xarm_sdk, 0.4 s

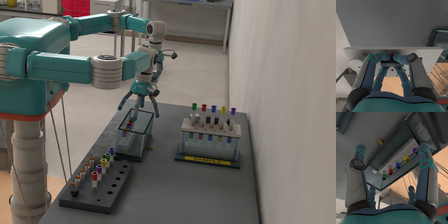R 440 -28 973, -8 0 -100, -99 9 8, 126, tips 0 -73 123, 73 0 123, 0 73 123, -72 0 123. L 469 286 1021, -1 0 -100, 64 -77 -1, 13, tips 0 13 122, 14 0 122, 0 -14 122, -13 0 122. Base. Camera 564 -1541 1555, -1 93 -36, 100 4 8
right.set_servo_cartesian([440.3, -27.9, 972.7, 175.3, -0.3, -95.0])
right.set_gripper_position(850)
right.move_thumb(0.0, -72.5, 123.2)
right.move_index(72.6, 0.0, 123.3)
right.move_middle(0.0, 72.6, 123.4)
right.move_ring(-72.5, 0.0, 123.4)
left.set_servo_cartesian([469.3, 286.0, 1020.9, -179.6, 0.2, 39.8])
left.set_gripper_position(88)
left.move_thumb(0.0, 12.9, 121.8)
left.move_index(14.0, 0.0, 122.3)
left.move_middle(0.0, -13.6, 122.5)
left.move_ring(-13.3, 0.0, 122.2)
base.move(0.0, 0.0, 0.0)

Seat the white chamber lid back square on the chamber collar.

right.set_servo_cartesian([438.4, -29.7, 948.0, 175.0, 0.2, -95.0])
right.move_thumb(0.0, -71.9, 123.8)
right.move_index(72.5, 0.0, 123.4)
right.move_middle(0.0, 72.5, 123.4)
right.move_ring(-72.4, 0.0, 123.5)
left.set_servo_cartesian([469.1, 285.7, 1022.4, -179.5, 0.3, 39.8])
left.set_gripper_position(0)
left.move_thumb(0.0, -14.1, 101.8)
left.move_index(-24.0, -1.0, 85.3)
left.move_middle(0.0, 24.7, 86.8)
left.move_ring(24.7, -1.0, 86.2)
base.move(-0.2, 0.0, 0.0)
